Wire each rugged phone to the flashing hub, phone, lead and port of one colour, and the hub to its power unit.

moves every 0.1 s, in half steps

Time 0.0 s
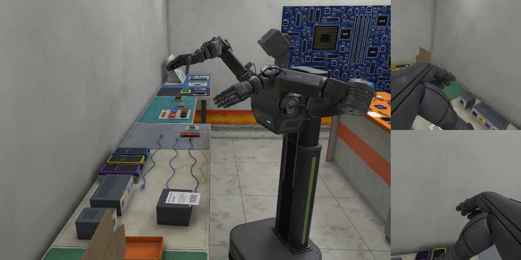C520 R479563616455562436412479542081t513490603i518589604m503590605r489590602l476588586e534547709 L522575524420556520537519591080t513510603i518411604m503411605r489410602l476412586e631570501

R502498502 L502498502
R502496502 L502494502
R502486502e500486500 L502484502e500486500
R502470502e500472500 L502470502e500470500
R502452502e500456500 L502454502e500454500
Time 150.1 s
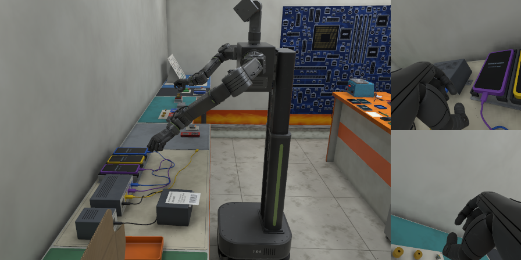C520 R467624777450584522428446544007t515525591i515553592m506537562r492534555l482533550e553565805 L455645565468595498568524569008t514475590i515446592m505463562r492467555l482467550e541566555

L541492554492526508500
L554494569489534511500
L561498581485540513500
L563502586485544515500
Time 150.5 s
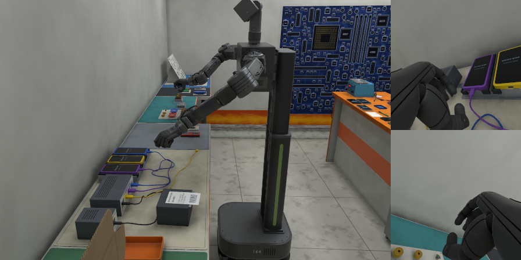C520 R468624777450584522428446544007t515525591i515553592m506537562r492534555l482533550e553565805 L462644576463593498578532554009t514476590i515445592m505463562r492467555l482467550e546566553

L565508588485544513500
L567512590485546511500
L568516592486546509500
L568522594486546505500
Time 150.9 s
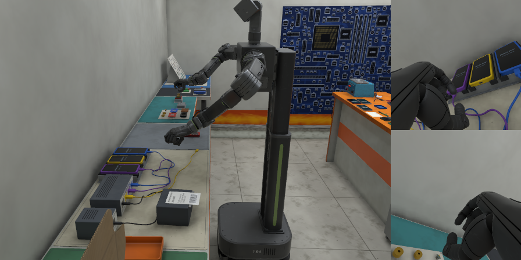C520 R467624777450584522428446544007t515525591i515553592m506537562r492534555l482533550e553565805 L472646590457590500586540532009t514476590i515445592m505463562r492467555l482467550e549568552

L568526592490546499500
L566532592491546490500
L563534588495546484500
L559536585497544478500
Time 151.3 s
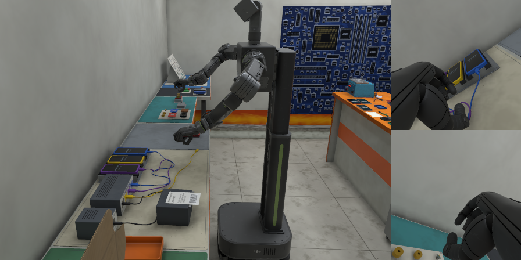C520 R467624777450584522428446544007t515525591i515553592m506537562r492534555l482533550e553565805 L482651604462592505592537508009t514476590i515445592m505463562r492467555l482467550e549570553

L555536579498542474500e494516504
L550538573500538468500
L548540569500536466500
L544540566502536464500
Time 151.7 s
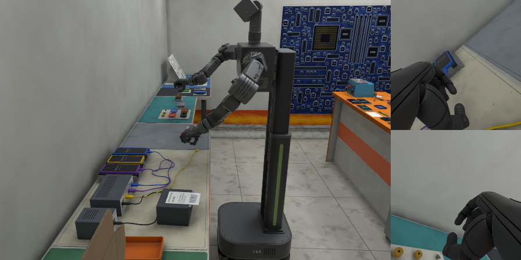C520 R468624777450584522428446544007t515525591i515553592m506537562r492534555l482533550e553565805 L490657615479597511597522488009t514476590i515445592m505463562r492467555l482467550e547573554

L542540562502534464500
L537540558502530466500
L531534548500524472500
L526528537501518478500e471514516
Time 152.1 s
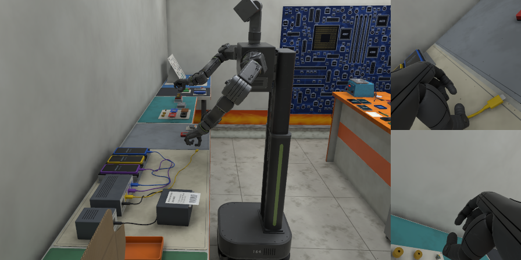C520 R467624777450584522428446544007t515525591i515553592m506537562r492534555l482533550e553565805 L496663624498599513596505473009t514476590i515445592m505463562r492467555l482467550e541574556

L517516523499512484500e483508509
hold
hold
hold
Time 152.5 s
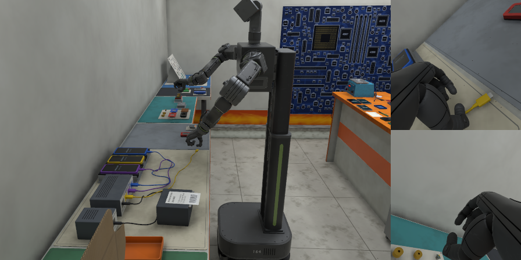C520 R468624777450584522428446544007t515525591i515553592m506537562r492534555l482533550e553565805 L498665626504599513595500470009t514476590i515445592m505463562r492467555l482467550e539575558

L502500500
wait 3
L500500500
L500502500
hold
hold
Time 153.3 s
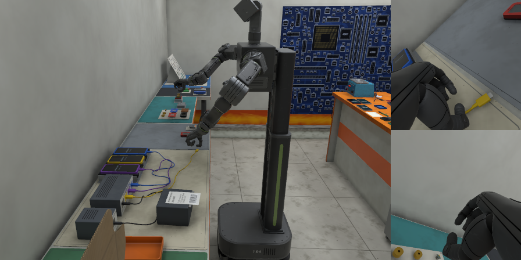C520 R467624777450584522428446544007t515525591i515553592m506537562r492534555l482533550e553565805 L497665626504599513595500470009t514476590i515445592m505463562r492467555l482467550e539576558

hold
L508516508496500502500
L513530515490502505500
L513544517488502505500
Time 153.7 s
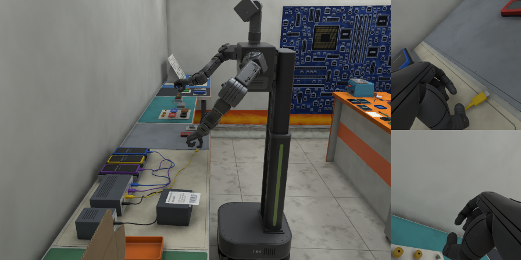C520 R468624777450584522428446544007t515525591i515553592m506537562r492534555l482533550e553565805 L498668628503599510595500469009t514476590i515445592m505463562r492467555l482467550e538577559

L511546515
L509540510494500502500
L506530506
hold
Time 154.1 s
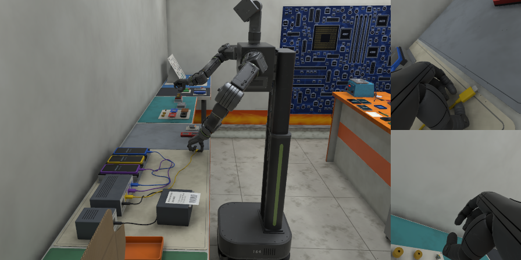C520 R467624777450584522428446544007t515525591i515553592m506537562r492534555l482533550e553565805 L499674629502600507595500469009t514476590i515445592m505463562r492467555l482467550e535582562

hold
hold
hold
Lt500495500i500505500
hold
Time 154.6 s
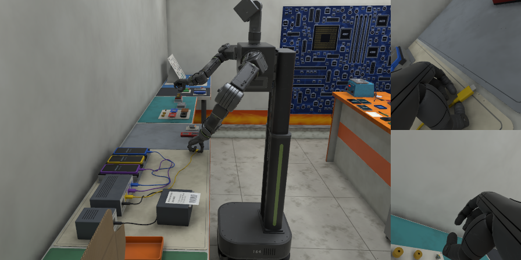C520 R467624777450584522428446544007t515525591i515553592m506537562r492534555l482533550e553565805 L499675629502600507595500469006t514474590i515447591m505463562r492467555l482467550e534583562

hold
Li500505500
Li500505500
hold
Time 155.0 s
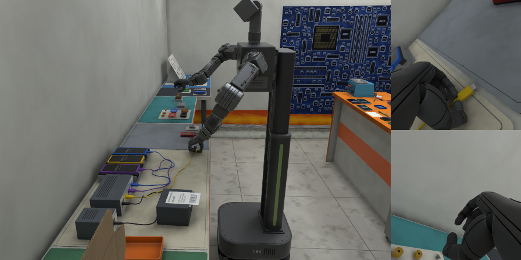C520 R467624777450584522428446544007t515525591i515553592m506537562r492534555l482533550e553565805 L499675629502600507595500469001t514471590i515452592m505463562r492467555l482467550e534583562

L502502498t500497500i500505500
Lt500496500i500505500
hold
Lt500500499i500501500
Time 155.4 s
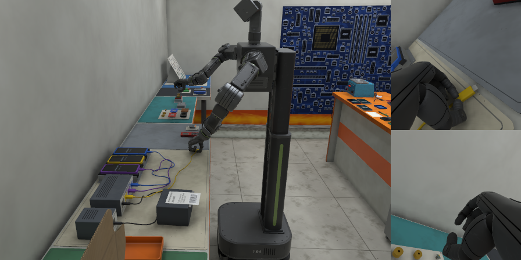C520 R468624777450584522428446544007t515525591i515553592m506537562r492534555l482533550e553565805 L499675629502600507595500469000t514469591i516454592m505463562r492467555l482467550e534583562

Lt501496498i501504498r500500499l500500499
Lt501492496i501508496m500500497r500500498l500500498
Lt501490495i502510494r500500497
Lt501493496i501507496l501500498
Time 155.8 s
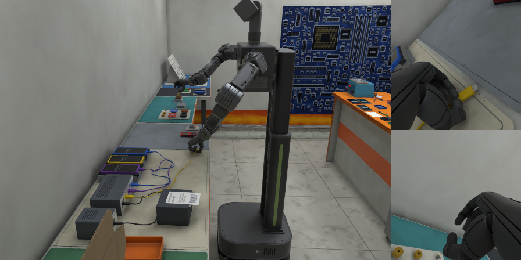C520 R467624777450584522428446544007t515525591i515553592m506537562r492534555l482533550e553565805 L499675629502600507595500469000t515468590i516455591m505463559r492467553l482467548e534583562

L502494500t501497498i501504498m500500497r500500498l501500498
L502482500r500500498
L500462498500496500500r500499499l500499499
L498440494500490500500e509468485
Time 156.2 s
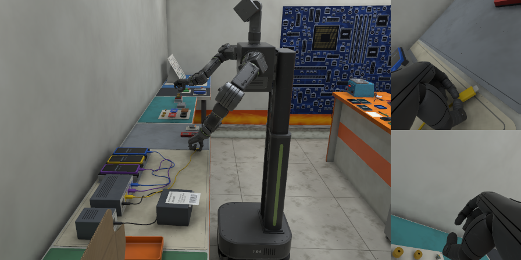C520 R467624777450584522428446544007t515525591i515553592m506537562r492534555l482533550e553565805 L499672629502600507595500470000t515469590i516456591m505463557r492466551l483467546e535582561

L493420490502480500500e517456477
L485404483506472500500
L477408475512466499500
L468426466522462499500
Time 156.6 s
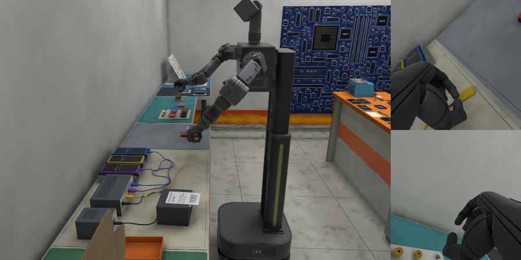C520 R468624777450584522428446544007t515525591i515553592m506537562r492534555l482533550e553565805 L496658626501599510599501484000t515469590i516456591m505463557r492466551l482466546e539575558

L461450456530462498500
L455468451534460500500
L453478447534460502500
L453484447534458504500
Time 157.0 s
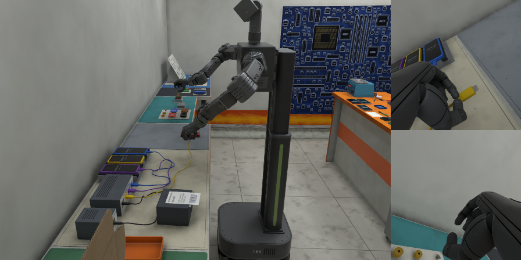C520 R468624777450584522428446544007t515525591i515553592m506537562r492534555l482533550e553565805 L489653620497596527600501505000t515469590i516456591m505463557r492466551l482466546e546571554

L451488445530458504500
L449490445526456506500
L447492443522454507500
L442492441518452507500
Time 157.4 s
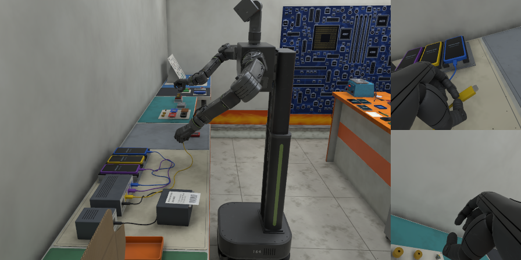C520 R468624777450584522428446544007t515525591i515553592m506537562r492534555l482533550e553565805 L481651612487591539596502529000t515469590i516456591m505463557r492466551l482466546e549570553

L442496441514450505500
L440498441504450502500
L440500441496448498500
L440504441490448495500e453506517
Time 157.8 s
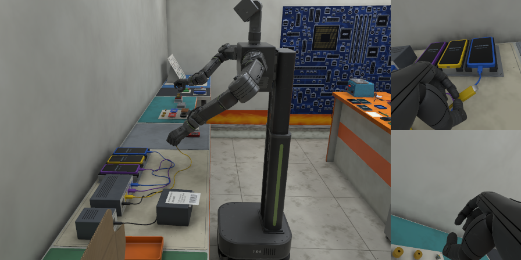C520 R468624777450584522428446544007t515525591i515553592m506537562r492534555l482533550e553565805 L471651602476590537585501553000t515469590i516456591m505463557r492466551l482466546e547571553

L441504445487450491500
L443506449483452485500
L445508451481454481500
L447510453479456477500
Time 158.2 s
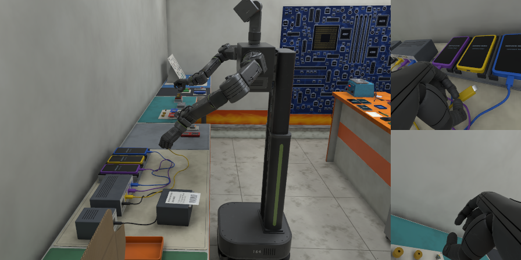C520 R467624777450584522428446544007t515525591i515553592m506537562r492534555l482533550e553565805 L462653594475594523569500573000t515469590i516456591m505463557r492466551l482466546e539572557

L447514455479458475500
L449520457478460473500
L452530461483462475500
L456544463489464483500
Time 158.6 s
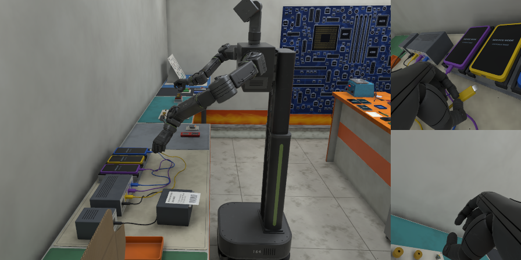C520 R467624777450584522428446544007t515525591i515553592m506537562r492534555l482533550e553565805 L454656586485598509552500586000t515469590i516456591m505463557r492466551l482466546e528575563

L464552468493468490500
L472554474498472496500e459532545
L483544481500480498500e468524536
hold
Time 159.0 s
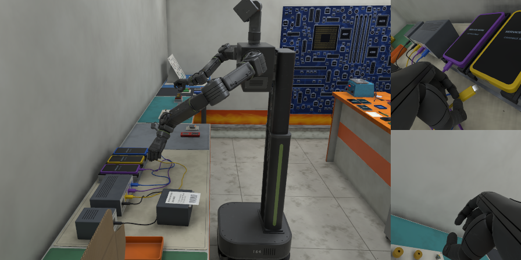C520 R467624777450584522428446544007t515525591i515553592m506537562r492534555l482533550e553565805 L450664582487599506539500592000t515469590i516456591m505463557r492466551l482466546e521579570

hold
hold
L502500500
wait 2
L500500504498490498500m500500501
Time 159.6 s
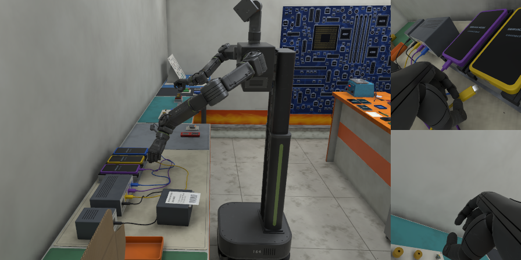C520 R468624777450584522428446544007t515525591i515553592m506537562r492534555l482533550e553565805 L449665582487599506538500593000t515469590i516456591m505463557r492466551l482466546e520580571

L498498508496478496500m500500502r500500501l500500501
L497498512494468492500
L497498514493462490500m500500502
L497500516491460490500e459512552
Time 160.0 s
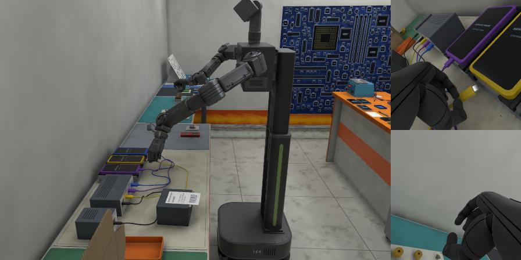C520 R467624777450584522428446544007t515525591i515553592m506537562r492534555l482533550e553565805 L449665583490599502525501597000t515469590i516456591m505464559r492466552l482466547e516581576

L499500516491460490500e451502559
L499500514494464492500e453496557
L499498512494470492500e459492552
L498498508496480496500
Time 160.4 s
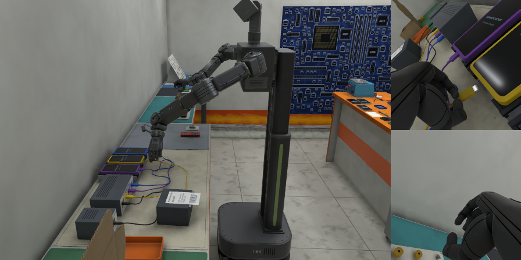C520 R467624777450584522428446544007t515525591i515553592m506537562r492534555l482533550e553565805 L448666585495600496505504600000t515469590i516456591m505464559r492466552l482466547e510581583

L500498504
hold
L502498500500498500500
hold
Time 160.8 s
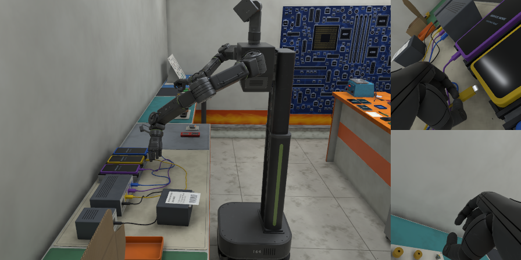C520 R468624777450584522428446544007t515525591i515553592m506537562r492534555l482533550e553565805 L448666586496600495500505600000t515469590i516456591m505464559r492466552l482466547e508581586

hold
L500498500502494498500
L496498500502490498500e489498519
L494498500502488498500
L492498500e485494523
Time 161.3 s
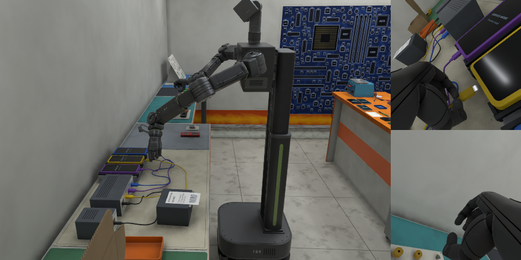C520 R467624777450584522428446544007t515525591i515553592m506537562r492534555l482533550e553565805 L448666586497600496497504600000t515469590i516456591m505464559r492466552l482466547e507581588

L494498500e487494519
L494498500e489494517
L492498500e489494519
L490498501e491494519
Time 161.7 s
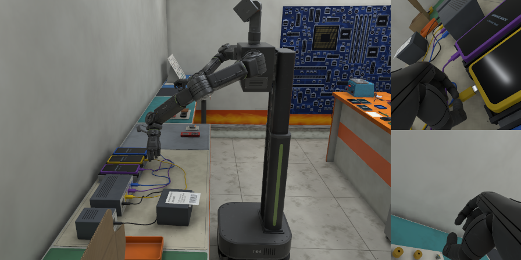C520 R468624777450584522428446544007t515525591i515553592m506537562r492534555l482533550e553565805 L447665586497600496495504600000t515469590i516456591m505464559r492466552l482466547e505580590

L488498503e489498521
L488498503t501496498
L486498503t501495498
L484500503i501506497
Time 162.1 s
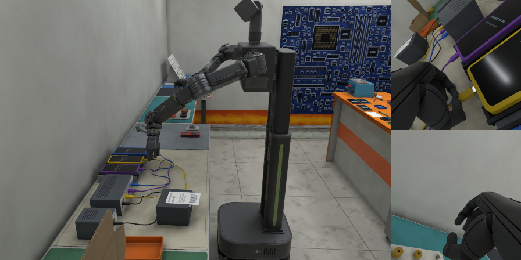C520 R468624777450584522428446544007t515525591i515553592m506537562r492534555l482533550e553565805 L446665586497600496495504600000t514468590i516455592m505464559r492466552l482466547e504579592

L482500503t501494498m500500499
L480502505t502494497i501508496
Lt502493497i502509495
Lt503492496i502510494r499500499
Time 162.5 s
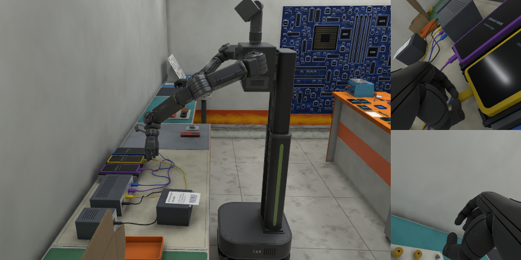C520 R468624777450584522428446544007t515525591i515553592m506537562r492534555l482533550e553565805 L444665586497600496494504600000t513467590i515454593m505464558r492466552l482466547e504580594

Li503511493l500500499
Lt503491495i503512492m500500499
hold
Lt503490494i503514491
hold
L496498500t503494496i502509493m500500501l500500501
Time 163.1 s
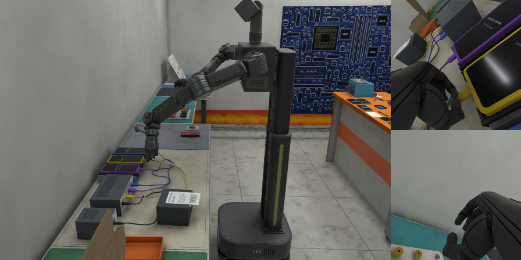C520 R468624777450584522428446544007t515525591i515553592m506537562r492534555l482533550e553565805 L444666587497600496494504600000t513466590i515454593m505464558r491466551l482466546e504581594

L504498500t502502499i500500497m500500502r500500502l501501502
L506498498500500500500t502507500i500494498m500501503r500500504l500501503
Lt501509501i499493499m500501503l501501502
L504498500t502509502i499493500m500500502
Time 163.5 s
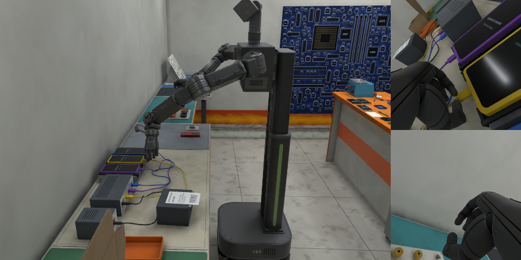C520 R467625777450584522428446544007t515525591i515553592m506537562r492534555l482533550e553565805 L444666587497600496495504600003t514472590i515448591m505464561r491466555l482467549e504580593

L504496500l500500501
L510484501500506500500t501501500i500499500m500499501
L514470501500514502500t500499500i500501500
L516464501498524504500
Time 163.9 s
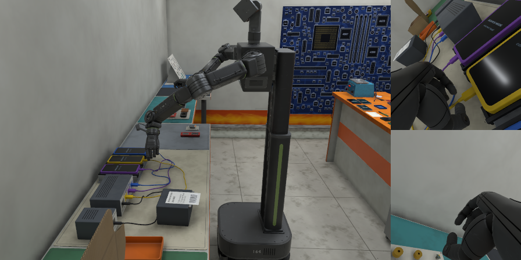C520 R467624777450584522428446544007t515525591i515553592m506537562r492534555l482533550e553565805 L445663587497600496498504600008t515475591i515446592m505464562r491466555l482467550e505578590

L518462501496532508500m500500501
L520466501497538512500
L522466503497542514500e531458444
L524466505497544516500e533460446
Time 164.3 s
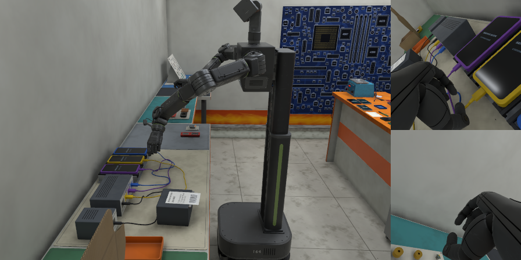C520 R467624777450584522428446544007t515525591i515553592m506537562r492534555l482533550e553565805 L448658587490599495518507598007t515475591i515446592m505464562r491466555l482467550e509572582

L524466507497546516500e535462448
L524466505495546516500
L524466505495546516500
L526464504495546516500
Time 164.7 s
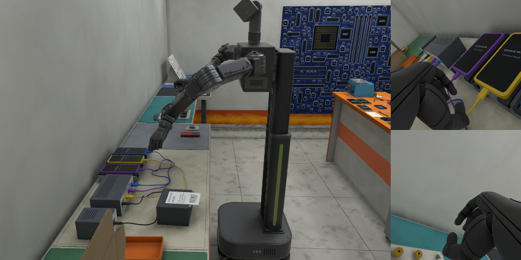C520 R467624777450584522428446544007t515525591i515553592m506537562r492534555l482533550e553565805 L451653588480598496540512591007t515475591i515446592m505464562r491466555l482467550e514567574

L526466506497546516500e561494442
L524466505497546516500e567502442
L522468505497544516500e569512446
L520472503497538514500e563512454
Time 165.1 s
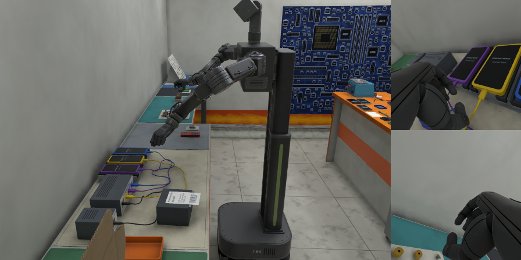C520 R468624777450584522428446544007t515525591i515553592m506537562r492534555l482533550e553565805 L454648589471596500560518578007t515475591i515446592m505464562r491466555l482467550e524566565

L516476501497530512500
L512484501498520508500
L506490500
hold
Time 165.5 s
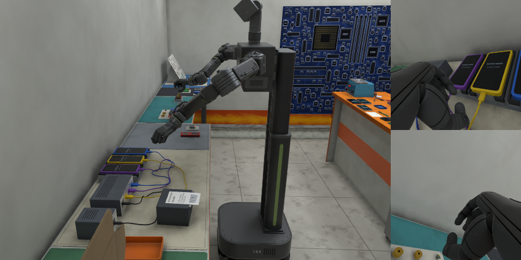C520 R468624777450584522428446544007t515525591i515553592m506537562r492534555l482533550e553565805 L455645589467595502567522571007t515475591i515446592m505464562r491466555l482467550e530567561

hold
hold
L510478499494504502500t499503500i499497500
L520454499488508507500t499509501i499491500
L530426496481514511500t498514501i498486500
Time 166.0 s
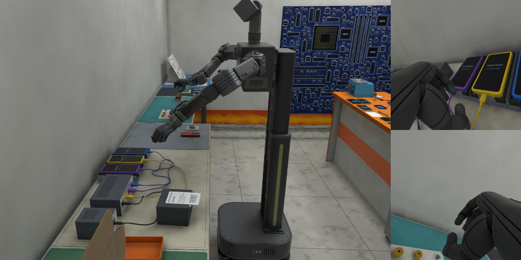C520 R467624777450584522428446544007t515525591i515553592m506537562r492534555l482533550e553565805 L456643589467594501568524569011t514477591i514443592m505464563r491466555l482467550e532566560

L538406492473520514500t498514501i498486501
L541400490469524516500i499491501
L541400490467524518500
L546410493467524518500t500502500
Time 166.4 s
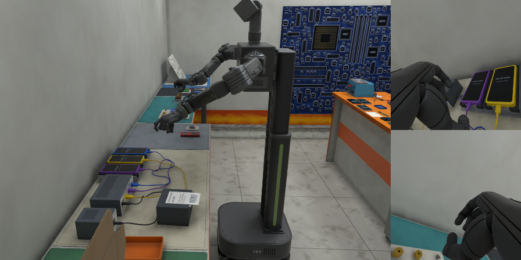C520 R468624777450584522428446544007t515525591i515553592m506537562r492534555l482533550e553565805 L462628587459591491573538557031t513491592i513430593m505464563r491466555l482467550e543564554

L550420493469524518500
L548436497473520516500
L542452498479516511500
L528470500486510509500
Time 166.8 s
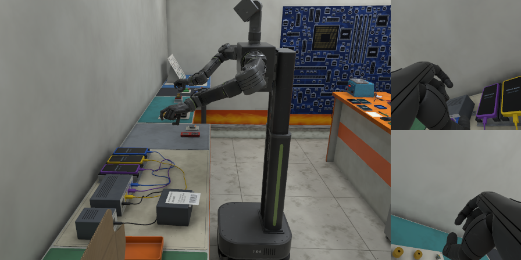C520 R468624777450584522428446544007t515525591i515553592m506537562r492534555l482533550e553565805 L468618587451585483575552542032t513492592i513430593m505464563r491466555l482467550e554563551

L516484499492506504500
hold
hold
hold
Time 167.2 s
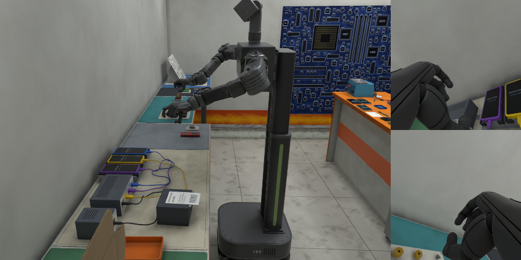C520 R467624777450584522428446544007t515525591i515553592m506537562r492534555l482533550e553565805 L470616586449584481575554538032t513492592i513430593m505464563r491466555l482467550e557563550

hold
hold
hold
hold
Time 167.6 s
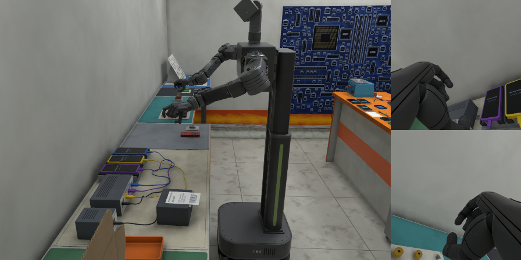C520 R468624777450584522428446544007t515525591i515553592m506537562r492534555l482533550e553565805 L470616586449584482575554538032t513492592i513430593m505464563r491466555l482467550e557563550

hold
hold
hold
hold
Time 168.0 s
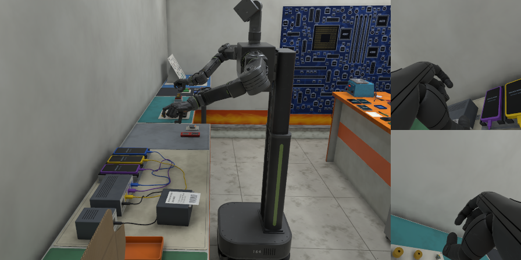C520 R467624777450584522428446544007t515525591i515553592m506537562r492534555l482533550e553565805 L470616586449584482575554538032t513492592i513430593m505464563r491466555l482467550e557563550

done
